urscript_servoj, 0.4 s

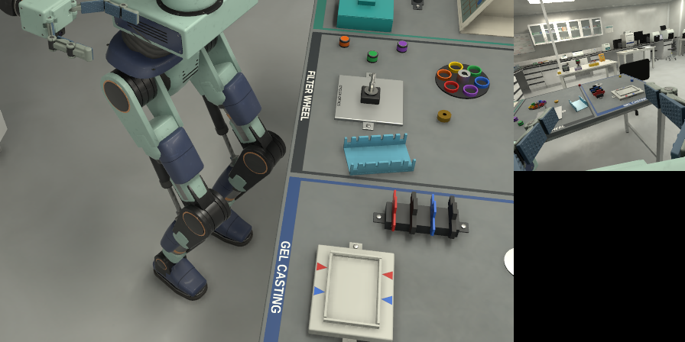R joints 135 35 13 124 46 95 14, 88 -284 1071, 99 15 -7, 16 -98 10, 138. Torso joints 353. Base. Camera 915 -1009 1850, -39 56 -73, 82 57 0
servoj([2.3618, 0.6171, 0.2289, 2.1657, 0.7973, 1.6648, 0.2530])
rq_move(0)
set_torso([0.353])
set_base([0.000, 0.000, 0.0000])

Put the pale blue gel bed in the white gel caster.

servoj([2.3225, 0.5517, 0.2385, 2.2340, 0.8335, 1.6008, 0.2577])
